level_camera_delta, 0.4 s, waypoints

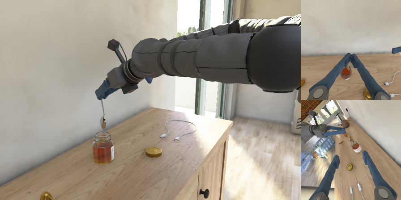R -39 211 1005, -41 43 -80, -73 38 58, 80. L -154 209 803, -63 52 58, 68 0 74, 1. Camera 445, 0 27 96, 100 0 0

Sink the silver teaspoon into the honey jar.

R500500500 L499551493500500500499
